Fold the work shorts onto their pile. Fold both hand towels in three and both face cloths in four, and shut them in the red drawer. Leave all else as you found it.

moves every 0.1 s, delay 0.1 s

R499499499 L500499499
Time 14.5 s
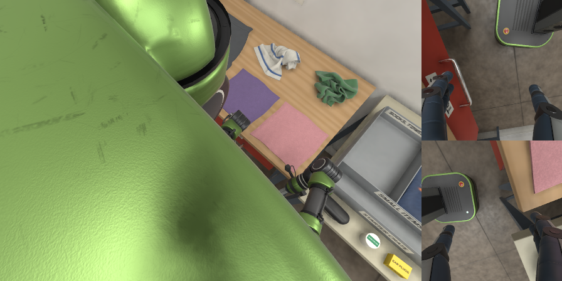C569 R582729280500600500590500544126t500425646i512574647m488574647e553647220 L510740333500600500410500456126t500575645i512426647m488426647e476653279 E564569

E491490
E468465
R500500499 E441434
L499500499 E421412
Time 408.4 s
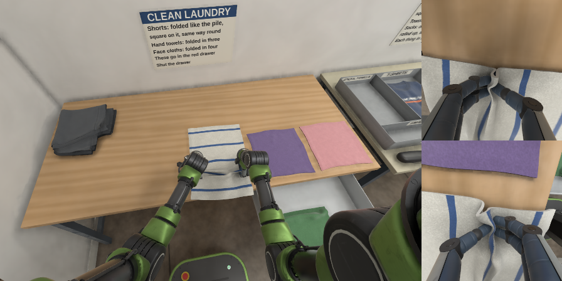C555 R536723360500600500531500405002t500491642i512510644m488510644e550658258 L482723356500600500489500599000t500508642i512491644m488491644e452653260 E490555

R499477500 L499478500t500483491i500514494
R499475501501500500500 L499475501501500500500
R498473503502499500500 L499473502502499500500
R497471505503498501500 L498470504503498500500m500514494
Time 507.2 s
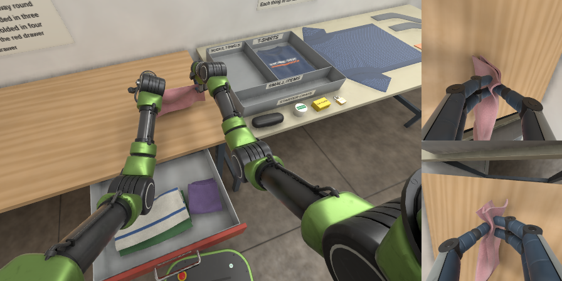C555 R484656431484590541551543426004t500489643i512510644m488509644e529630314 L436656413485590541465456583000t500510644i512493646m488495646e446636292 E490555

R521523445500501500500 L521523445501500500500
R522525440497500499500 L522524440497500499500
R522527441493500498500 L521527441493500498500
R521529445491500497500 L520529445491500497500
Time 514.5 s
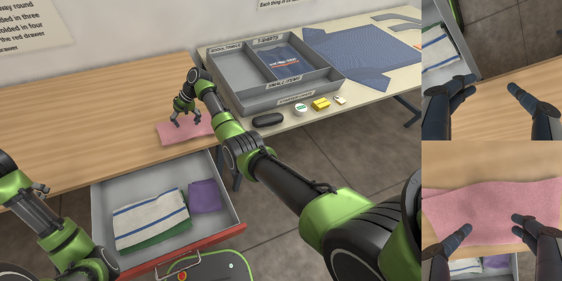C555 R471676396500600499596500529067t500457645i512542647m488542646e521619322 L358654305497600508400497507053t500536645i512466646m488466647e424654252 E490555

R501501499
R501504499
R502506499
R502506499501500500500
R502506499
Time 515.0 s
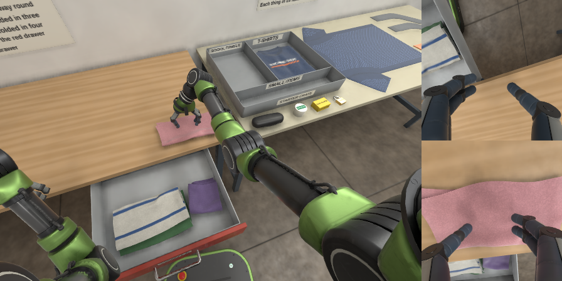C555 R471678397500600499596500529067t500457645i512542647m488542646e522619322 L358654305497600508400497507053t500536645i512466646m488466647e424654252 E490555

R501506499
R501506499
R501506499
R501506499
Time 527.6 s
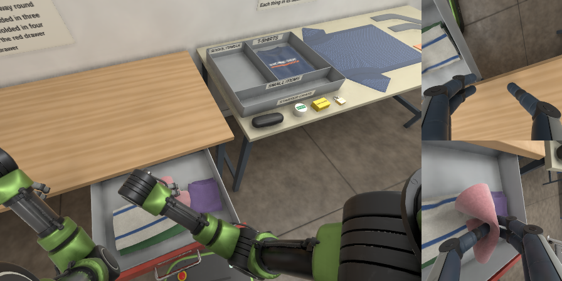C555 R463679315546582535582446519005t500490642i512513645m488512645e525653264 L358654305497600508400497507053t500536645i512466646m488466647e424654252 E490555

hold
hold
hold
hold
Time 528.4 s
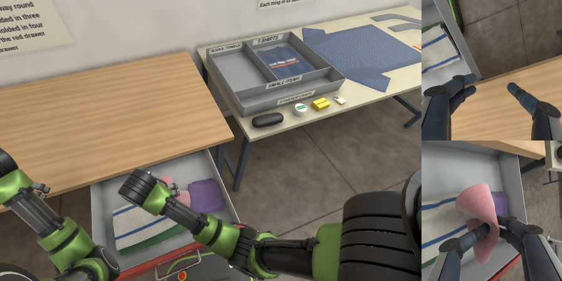C555 R460679314543584534583449520005t500490642i512513645m488512645e524653265 L358654305497600508400497507053t500536645i512466646m488466647e423654252 E490555

R464495487490496518500
R466497487489496519500
R467497487489496519500t500518491
R469498488489496520500
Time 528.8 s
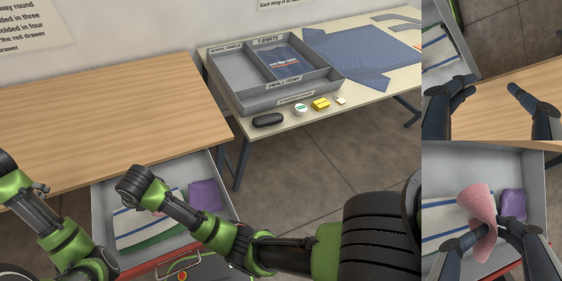C555 R448678310524594525591469529005t500490643i512512645m488511645e523653266 L358654305497600508400497507053t500536645i512466646m488466647e424654252 E490555

R470498488489496520500m500485493
R473499489489497520500i500484493
R474500490489498520500t500519490
R476501490490498520500
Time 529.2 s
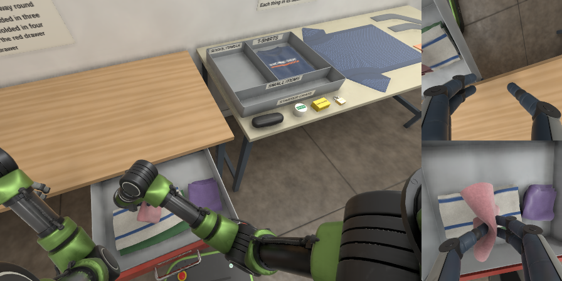C555 R437678305501599513593494535005t500489643i512512645m488511645e525653267 L358654305497600508400497507053t500536645i512466646m488466647e424654252 E490555

R477501490490498520500
R478502490490498520500
R479503491490498520500
R480505492490498520500
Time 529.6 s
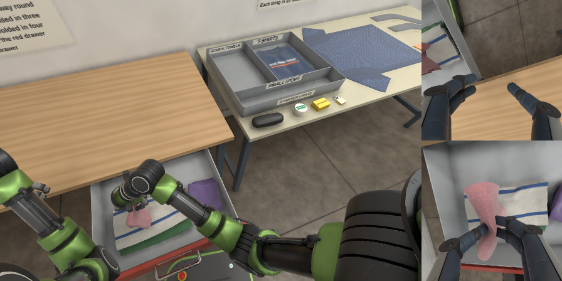C555 R428679302479598501591519536005t500489643i512511645m488510644e528654266 L358654305497600508400497507053t500536645i512466646m488466647e423654252 E490555

R482506493490498521500m500486494
R483506493490498521500
R485506493491499520500
R490505496493499514500
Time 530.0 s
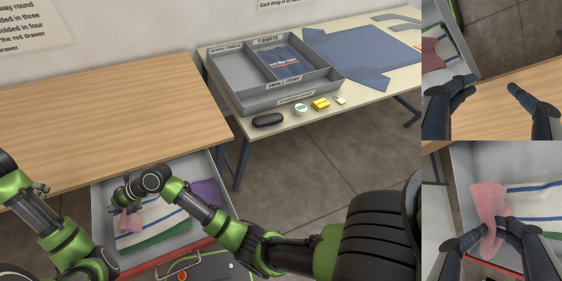C555 R421681299457590489583544535005t500489643i512511644m488510644e531655265 L358654305497600508400497507053t500536645i512466646m488466647e423654252 E490555

Ri500485494
hold
R500499499500500501500
hold
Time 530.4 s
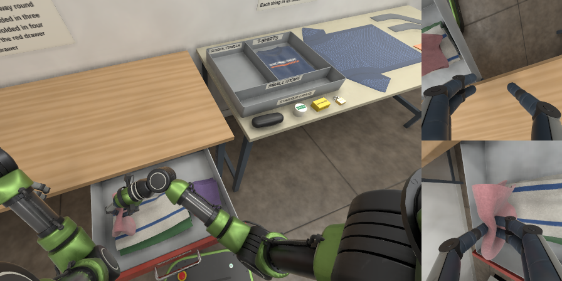C555 R419682299449585485578553533005t500488644i512511644m488510644e532655265 L358654305497600508400497507053t500536645i512466646m488466647e423654252 E490555

hold
hold
hold
hold
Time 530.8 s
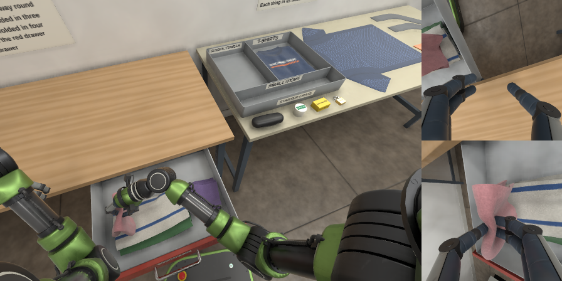C555 R419682299449585485578553533005t500488644i512511644m488510644e532655265 L358654305497600508400497507053t500536645i512466646m488466647e423654252 E490555

hold
hold
hold
hold
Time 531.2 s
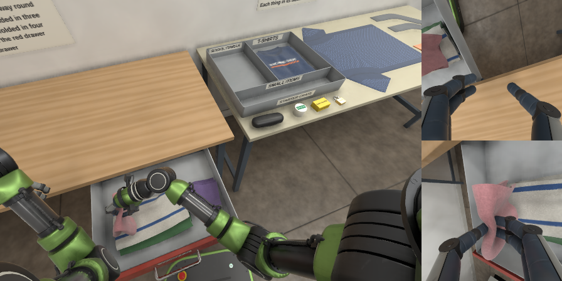C555 R419682299449585485578553533005t500488644i512511644m488510644e532655265 L358654305497600508400497507053t500536645i512466646m488466647e423654252 E490555

hold
hold
hold
hold
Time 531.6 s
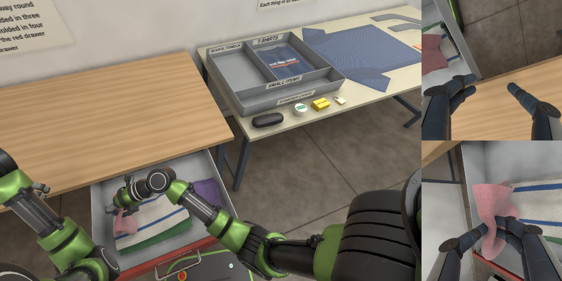C555 R419682299449585485578553533005t500488644i512511644m488510644e532655265 L358654305497600508400497507053t500536645i512466646m488466647e423654252 E490555

hold
hold
hold
hold
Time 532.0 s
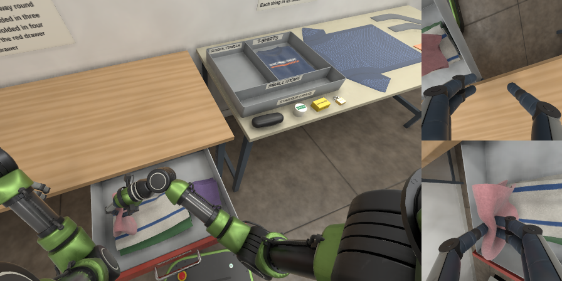C555 R419682299449585485578553533005t500488644i512511644m488510644e532655265 L358654305497600508400497507053t500536645i512466646m488466647e423654252 E490555

hold
hold
R509506502499500504500
R517514505497500507500
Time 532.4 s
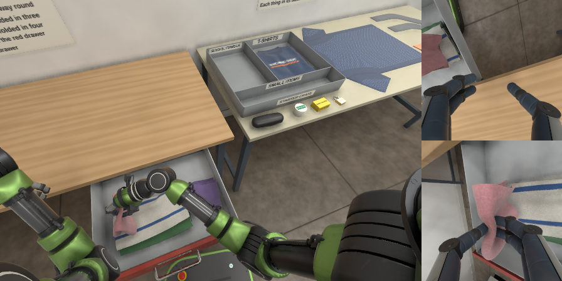C555 R419682299448584485578553533005t500488644i512511644m488510644e533655265 L358654305497600508400497507053t500536645i512466646m488466647e424654252 E490555

R528521509497500507500
R535523512499500504500
R541527514501501499500
R544531515503501493500
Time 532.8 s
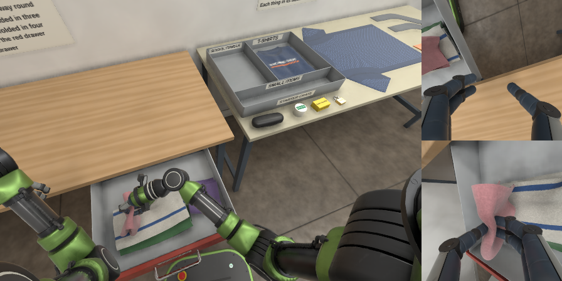C555 R429689303444581484575558532005t500488644i512511644m488510644e540657262 L358654305497600508400497507053t500536645i512466646m488466647e423654252 E490555

R544534515505501487500
R542535515507501482500
R538534513508501479500
R533530511508501478500
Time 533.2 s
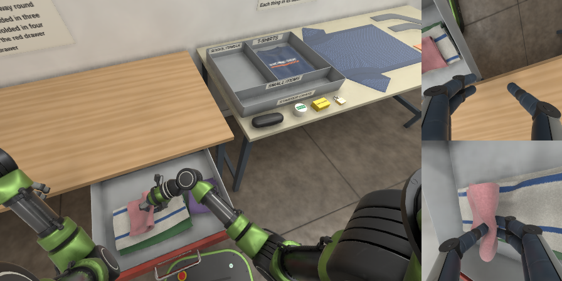C555 R443702308459591490584542534005t500489643i512511645m488510644e543657259 L358654305497600508400497507053t500536645i512466646m488466647e423654252 E490555

R522520507506501484500
R512510503
hold
R502500500
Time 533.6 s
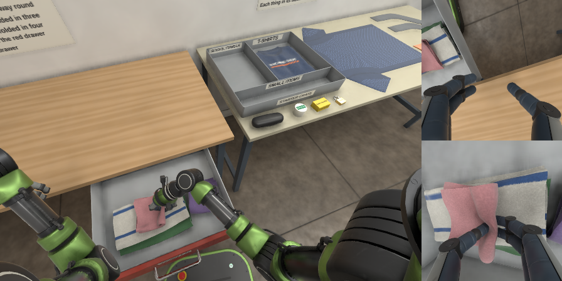C555 R449707310472596495589528535005t500489643i512511645m488510644e544657259 L358654305497600508400497507053t500536645i512466646m488466647e423654252 E490555

hold
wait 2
R502499500500500499500
R503499501500500498500t500513494i500490496m500491497
R505499501t500498500i500503500m500504501
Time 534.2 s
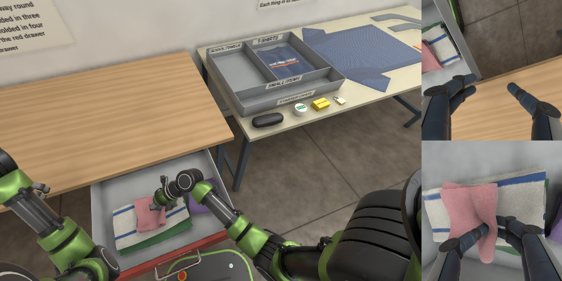C555 R450707310473596495590527535005t500489643i512511645m488511645e543657260 L358654305497600508400497507053t500536645i512466646m488466647e423654252 E490555

R505499501500500498500t500492502i500507502m500507502
R506498501501500498500t500482502i500516501m500517501
R506498501501500498500t500489502i500508501m500509501
R506498501501500498500t500488500i500511500m500511500
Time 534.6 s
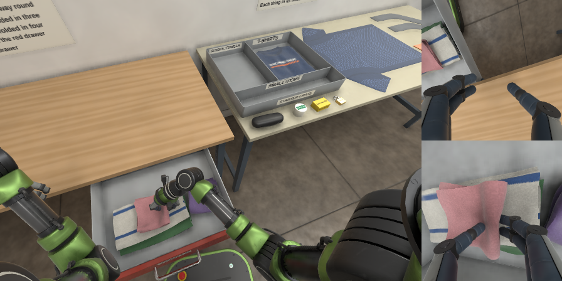C555 R451707311475597496590525535032t500475646i512524647m488524647e543657259 L358654305497600508400497507053t500536645i512466646m488466647e423654252 E490555

R506498501t500496500i500504500m500504500
R506498501501500498500t500490500i500511500m500511500
R506498501t500491500i500510500m500510500
R506498501501500498500
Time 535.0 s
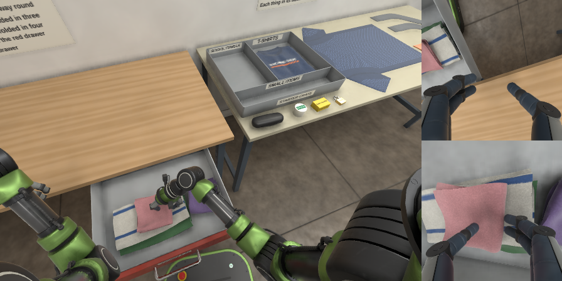C555 R453706311477597497591522536051t500465646i512533647m488533647e544657259 L358654305497600508400497507053t500536645i512466646m488466647e423654252 E490555

R505498501
Ri500501500
R502499500500500499500
hold
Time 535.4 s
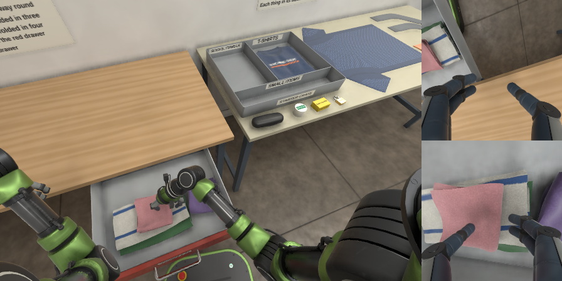C555 R454706312479598497591521536058t500462645i512537647m488537647e544657259 L358654305497600508400497507053t500536645i512466646m488466647e423654252 E490555

hold
hold
R505482499506500500500
R510465498512501499500t500504500i500496500m500496500
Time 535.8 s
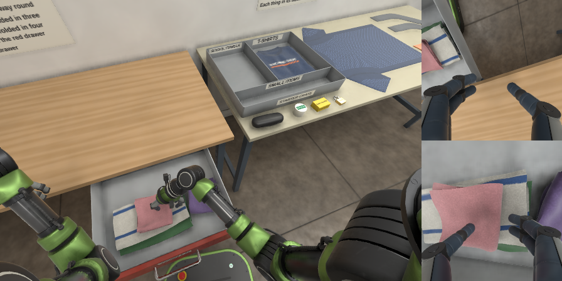C555 R454705312479598498591520536058t500462645i512537647m488537647e544657259 L358654305497600508400497507053t500536645i512466646m488466647e423654252 E490555

R517458497517501499500t500512500i500488500m500488500
R522461497520502499500t500512500i500488500m500488500
R529469496521502500500t500512500i500488500m500488500
R535474496522502501500t500502500i500498500m500498500
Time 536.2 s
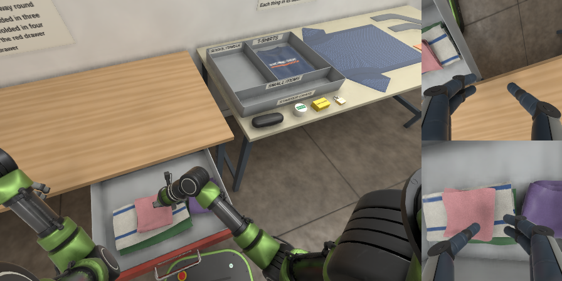C555 R461692312480596520592511538033t500474645i512525647m488525647e552658252 L358654305497600508400497507053t500536645i512466646m488466647e423654252 E490555

R541480495522502502500t500510497i500492498m500492498
R544485495522502502500t500505500i500495500m500495500
R546491496521502503500
R548496497520502503500t500502502i500497501m500497501
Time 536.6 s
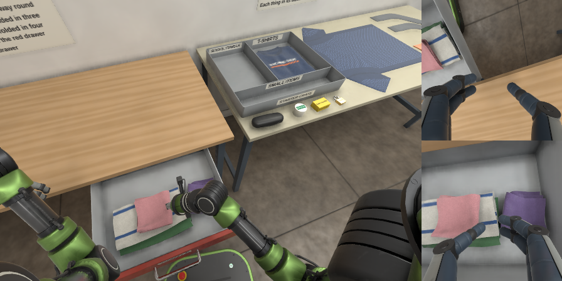C555 R475686311478588543593504538021t500481645i512519646m488519646e567655238 L358654305497600508400497507053t500536645i512466646m488466647e423654252 E490555

R550499498519502504500t500504500i500495500m500495500
R551501498518502504500t500505500i500495500m500495500
R553502498518502505500t500506500i500495500m500495500
R552503499517502504500t500505500i500495500m500495500
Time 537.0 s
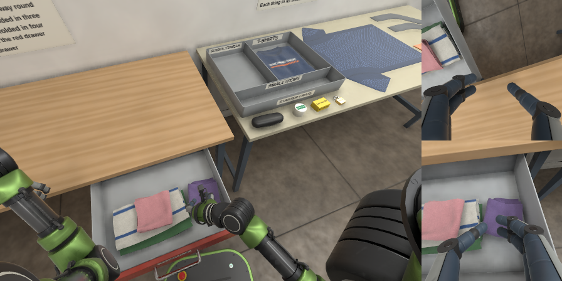C555 R491686311475576561593501536011t500486646i512514647m488514647e580647221 L358654305497600508400497507053t500536645i512466646m488466647e423654252 E490555

R538502499512501503500t500505500i500495500m500495500
R521501499t500505500i500495500m500495500
Rt500505500i500495500m500495500
Rt500504500i500494500m500495500
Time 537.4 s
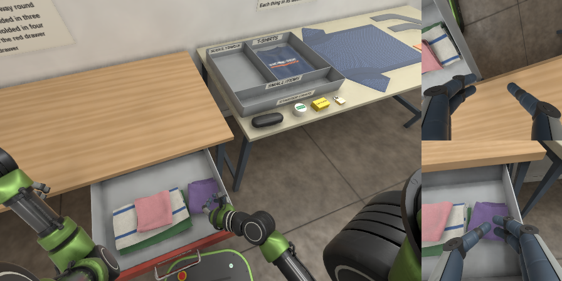C555 R501686311474568568593500536000t500492646i512508647m488508647e581641209 L358654305497600508400497507053t500536645i512466646m488466647e423654253 E490555

Rt500505498i500496498m500496498
Rt500513494i500490496m500490496
Rt500520488i500484492m500484492
Rt500519488i500484492m500484492
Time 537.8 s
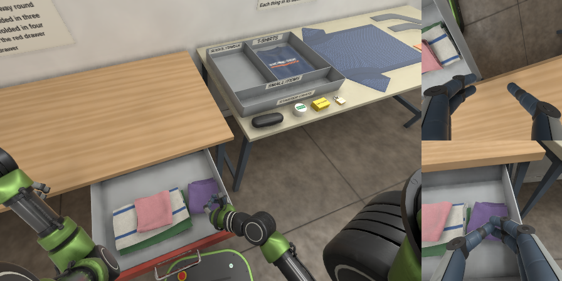C555 R501687311474568568593500536000t500498643i512503645m488503645e581641209 L358654305497600508400496507053t500536645i512466646m488466647e423654253 E490555

R500501500t500512493i500490495m500490495
Rt500505498i500496498m500496498
Rt500498501i500501500m500501500
Rm500501501
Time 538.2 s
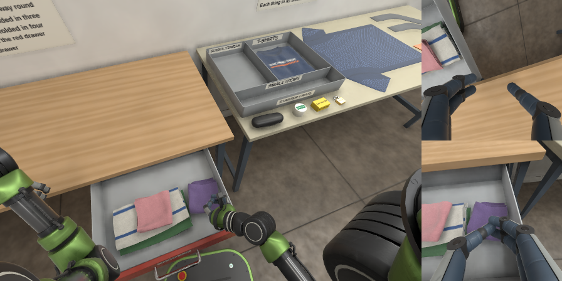C555 R501687311474568568593500536000t500496644i512504646m488504646e581641209 L358654305497600508400497507053t500536645i512466646m488466647e423654253 E490555

Rt500499500
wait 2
B496500500
B485500500
B471500500
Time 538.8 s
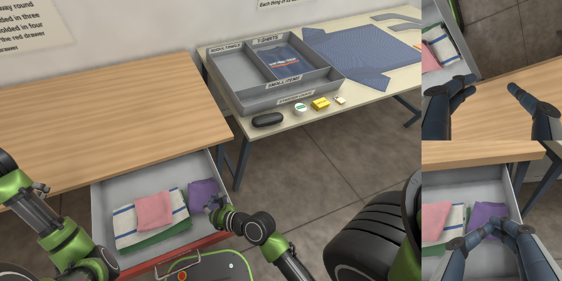C555 R501687310474569568593500536000t500496644i512504646m488504646e581641207 L358654304497600507400497507053t500536645i512466646m488466647e423654251 E490555

B457500500
B447500500
B442500500
Rt500501500 B444500500
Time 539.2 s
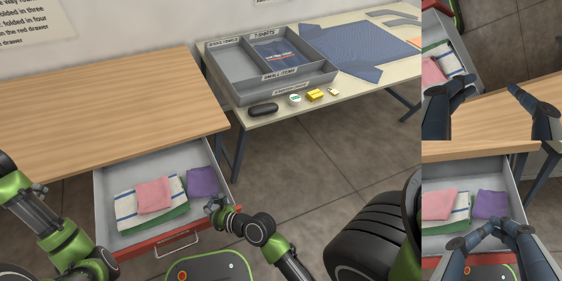C555 R501687311474568568593500536000t500496644i512504646m488504646e581641209 L358653305497600508400496507053t500536645i512466646m488466647e423654253 E490555

B450500500
B461500500
Rm500499499 B474500500
R500501503
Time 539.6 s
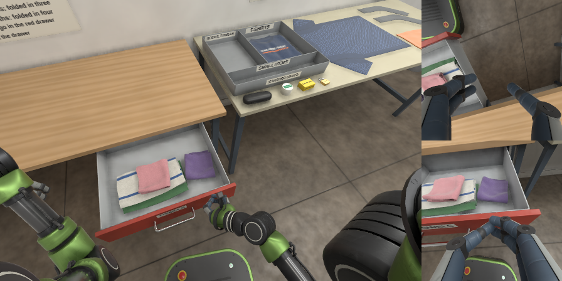C555 R500687312474568569593500536000t500496644i512504646m488504646e581642211 L357653306497600509400496507053t500536645i512466646m488466647e423654254 E490555

hold
hold
hold
Rm500499500
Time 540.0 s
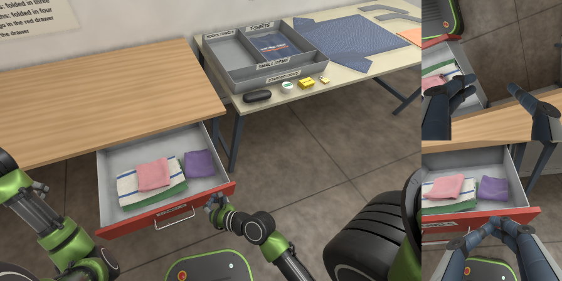C555 R501687311474568568593500536000t500496644i512504646m488504646e581641208 L358654305497600508400497507053t500536645i512466646m488466647e423654251 E490555

hold
hold
hold
hold
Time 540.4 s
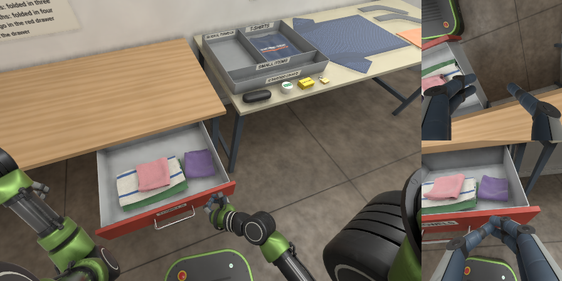C555 R501687312474568568593500536000t500496644i512504646m488504646e581642210 L358654305497600508400496507053t500536645i512466646m488466647e423654253 E490555

hold
hold
hold
R500517499
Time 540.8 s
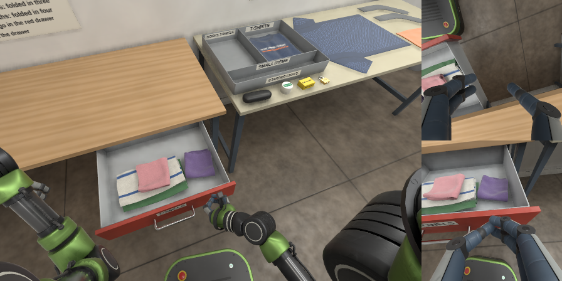C555 R501687312474568568593500536000t500496644i512504646m488504646e581642209 L358654305497600508400497507053t500536645i512466646m488466647e423654253 E490555

R500533500i500499500
R500544500
R500544501
R499541504
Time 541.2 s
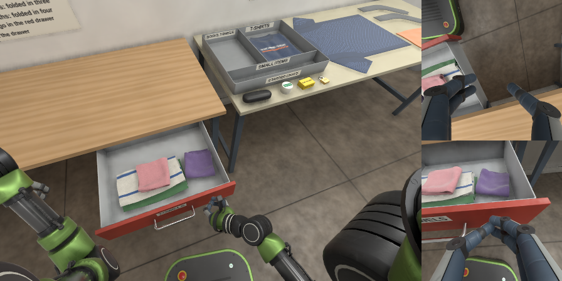C555 R500699312474568568593500536000t500496644i512504646m488504646e580643211 L358654305497600508400497507053t500536645i512466646m488466647e423654253 E490555

R498538507
R497529509
R496519511t500501500
R496510512
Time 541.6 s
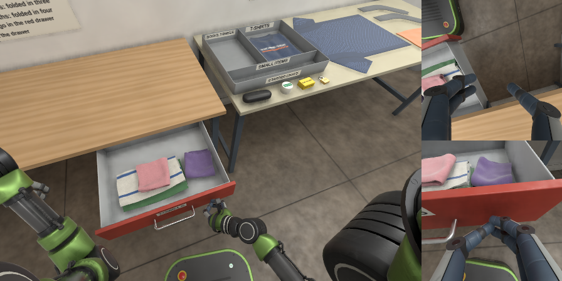C555 R499710315474568568593500536000t500496644i512504646m488504646e576646214 L358654305497600508400496507053t500536645i512466646m488466647e423654253 E490555

R495504513
R495501513
R494500515
R494500517i500499500
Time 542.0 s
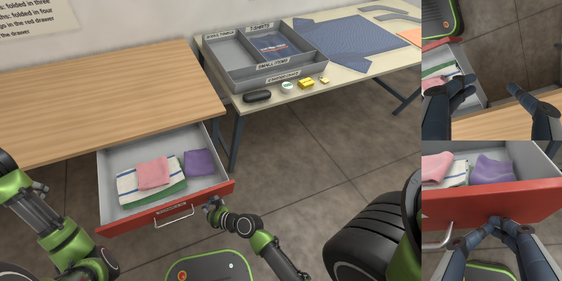C555 R498711319474568568593500536000t500496644i512504646m488504646e573648218 L358653305497600508400496507053t500536645i512466646m488466647e423654253 E490555

R493500519
R492500521i500499500
R492500523i500500501
R491499526i500500501
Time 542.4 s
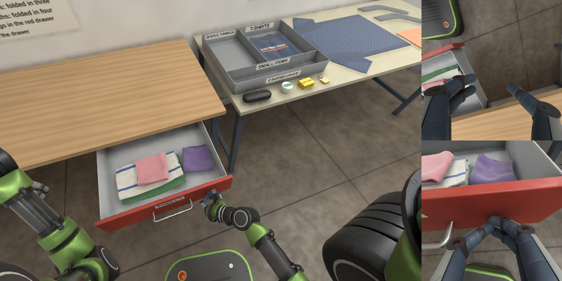C555 R495711325474568568593500536000t500496644i512504646m488504646e569651222 L358654305497600508400496507053t500536645i512466646m488466647e423654253 E490555

R490499528i500501500
R489499530i500501500
R488499531
R488499533
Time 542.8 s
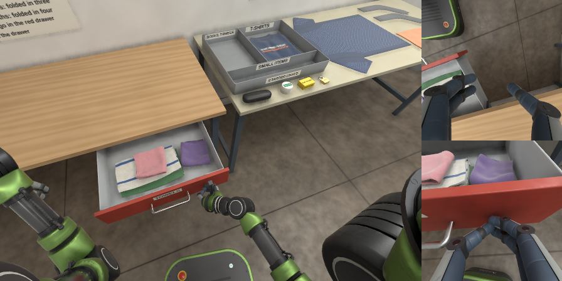C555 R492711334474568568593500536000t500496644i512504645m488504646e564654229 L358654305497600508400496507053t500536645i512466646m488466647e423654253 E490555

R488499534
R487499535
R487499536
R487498537
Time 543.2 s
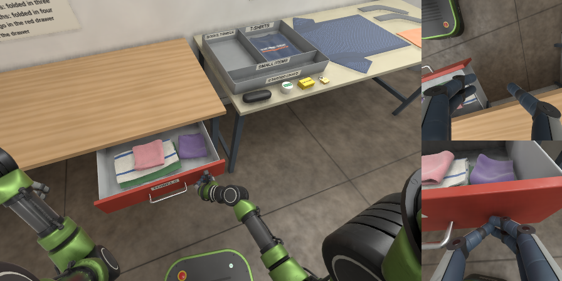C555 R488711345474568568593500536000t500496644i512504645m488504646e558656239 L358654305497600508400496507053t500536645i512466646m488466647e423654253 E490555

R487498538
R486498538
R486498538
R486498538t500500499
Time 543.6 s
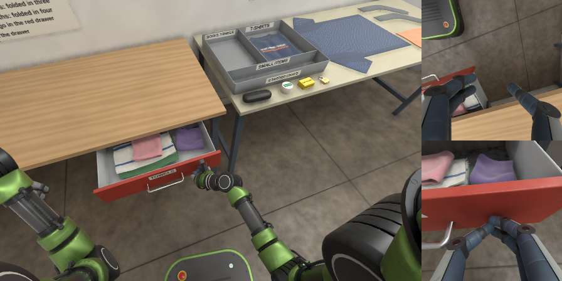C555 R483711357474568568593500536000t500496644i512504645m488504646e552658250 L358654305497600508400496507053t500536645i512466646m488466647e423654252 E490555

R487498537
R487498537
R487498536
R487498536t500501500
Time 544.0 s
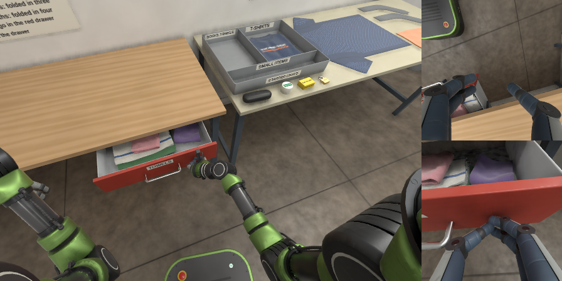C555 R479711369474568568593500536000t500496644i512504645m488504646e547657261 L358654305497600508400497507053t500536645i512466646m488466647e423654252 E490555

R487498535
R488498533
R488498532
R489498530
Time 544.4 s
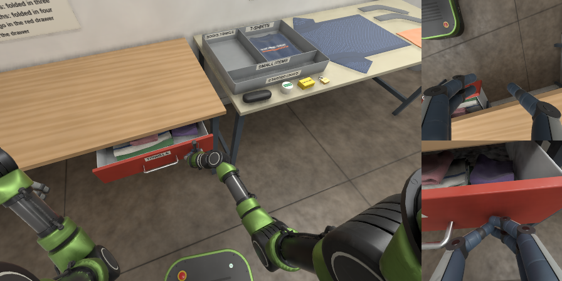C555 R475711380474568568593500536000t500496644i512504645m488504646e542655272 L358654305497600508400497507053t500536645i512466646m488466647e423654252 E490555

R490498529
R491498526
R492498524
R492498522
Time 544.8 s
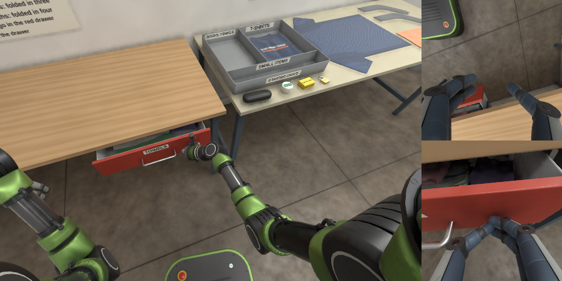C555 R471711389474568568593500536000t500496644i512504645m488504646e538652281 L358654305497600508400497507053t500536645i512466646m488466647e423654252 E490555

R493498520
R494498519
R494498517
R495498516
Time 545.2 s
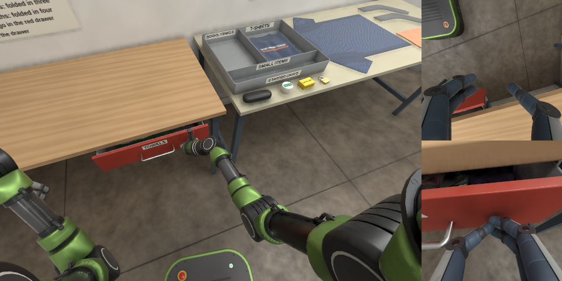C555 R469711395474568568593500536000t500496644i512504645m488504646e535650287 L358654305497600508400497507053t500536645i512466646m488466647e423654252 E490555

R495498514
R497498510
hold
hold
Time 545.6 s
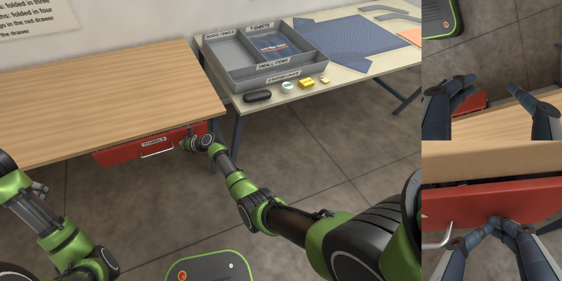C555 R468711398474568568593500536000t500496644i512504645m488504646e533648291 L358654305497600508400497507053t500536645i512466646m488466647e423654252 E490555

R500498501
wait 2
R500498502
R499498503
R499498505
R498498506
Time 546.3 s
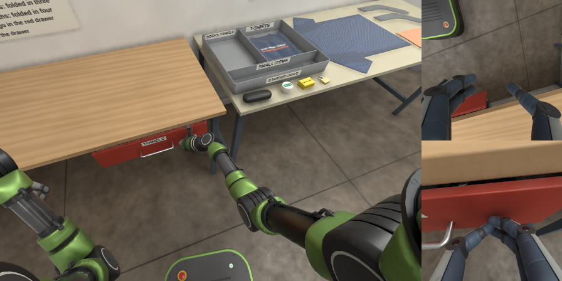C555 R468711399474568568593500536000t500496644i512504645m488504646e533647292 L358654305497600508400497507053t500536645i512466646m488466647e423654252 E490555

R498498506
R498498506501501500500
R498498506
R498498506
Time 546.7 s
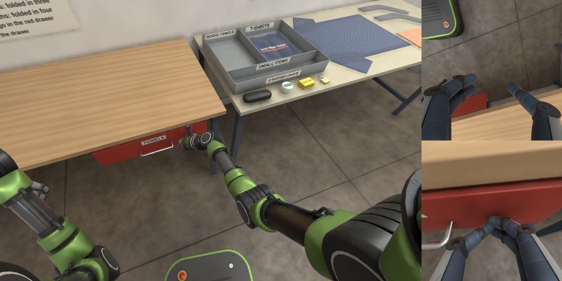C555 R467711400474568568594500535000t500496644i512504645m488504646e532646294 L358654305497600508400497507053t500536645i512466646m488466647e423654252 E490555

R498498506
R498498506
R498498506
R498497506
